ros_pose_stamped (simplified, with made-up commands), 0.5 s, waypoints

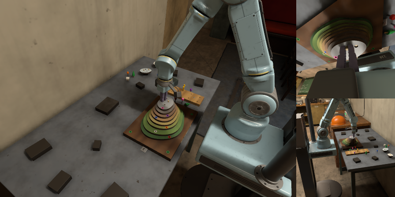R 418 78 914, -3 1 -100, -24 -97 0, 7. Base. Camera 165 674 1445, 37 -67 -64, -85 -52 5
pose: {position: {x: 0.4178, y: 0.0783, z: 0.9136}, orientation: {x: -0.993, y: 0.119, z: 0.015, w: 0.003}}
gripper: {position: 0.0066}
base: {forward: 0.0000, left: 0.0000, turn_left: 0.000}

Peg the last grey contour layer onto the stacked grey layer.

pose: {position: {x: 0.4177, y: 0.0787, z: 0.9115}, orientation: {x: -0.993, y: 0.119, z: 0.015, w: 0.003}}
gripper: {position: 0.0167}
